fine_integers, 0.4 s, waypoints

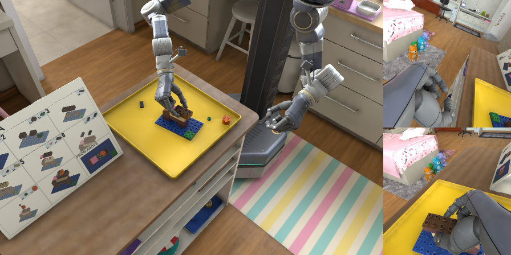R 549 28 83, -14 63 -76, 98 21 0, 20, tips 18 22 125, 16 70 125, 7 45 63, -10 43 56, -22 42 51. L 449 309 166, 47 -67 -58, -82 -58 -1, 4, tips 17 -33 106, 18 -61 108, 7 -43 74, -10 -41 66, -22 -40 59. Base. Camera 1109 572 916, -49 -42 -77, -68 73 3
54937,2762,8280,-15889,-19717,-5833,2036,1848,2191,12459,1649,6970,12548,672,4484,6294,-1014,4270,5618,-2204,4201,5119,44893,30914,16565,21910,-11404,11402,415,1749,-3294,10600,1788,-6125,10818,659,-4295,7413,-965,-4054,6562,-2152,-3958,5926,0,0,0

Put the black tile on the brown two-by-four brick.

54907,2807,9437,-15888,-19716,-5840,2416,1542,1952,12458,1529,7294,12547,573,4351,7323,-1000,4037,6161,-2086,3952,5660,44907,30937,16525,21908,-11402,11402,374,1749,-3282,10599,1850,-6114,10743,655,-4306,7435,-968,-4046,6563,-2086,-3957,5913,-6,-15,0
